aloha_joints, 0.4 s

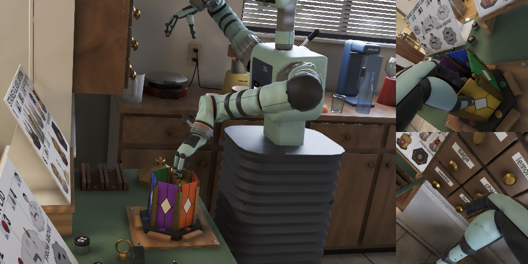R joints 129 96 -75 134 -110 106 -147, 346 -226 448, 0 0 -100, 100 0 0, 81, tips 13 -10 103, 18 89 104, 3 90 105. L joints 71 86 -82 128 75 -97 148, 437 355 137, 4 -3 -100, -66 -75 0, 3, tips 14 -32 105, 18 -49 105, 4 -47 104. Torso joints 265. Base. Camera 745 1551 649, -26 -92 -30, -96 24 11
[1.238, 1.508, -1.437, 2.236, 1.307, -1.686, 2.583, 0.04, 0.014, -0.032, 0.105, 0.018, -0.049, 0.105, 0.004, -0.047, 0.104, 2.246, 1.682, -1.301, 2.331, -1.925, 1.855, -2.563, 1.00, 0.013, -0.010, 0.103, 0.018, 0.089, 0.104, 0.003, 0.090, 0.105, 0.265, 0.000, 0.000, 0.000]

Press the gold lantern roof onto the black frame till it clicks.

[1.238, 1.508, -1.437, 2.236, 1.306, -1.685, 2.583, 0.52, 0.013, -0.011, 0.105, 0.018, -0.069, 0.106, 0.003, -0.068, 0.106, 2.246, 1.682, -1.301, 2.331, -1.926, 1.856, -2.563, 1.00, 0.013, -0.010, 0.103, 0.018, 0.089, 0.104, 0.003, 0.090, 0.105, 0.265, 0.000, 0.000, 0.000]
